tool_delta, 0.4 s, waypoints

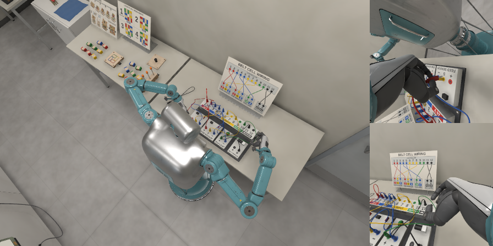R 264 1326 445, -51 70 50, 70 0 72, 9, tips 17 30 106, 18 64 108, 7 44 75. L -166 1429 704, 37 92 12, -29 -2 96, 1, tips 18 -35 105, 18 -57 108, 6 -45 63. Base. Camera 2387, -12 91 39, 99 13 0

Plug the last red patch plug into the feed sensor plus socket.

R500500501499500499499t500499500i500500500m500500500 L491488543492455509499t502492496i502508495m500500500 B500499500
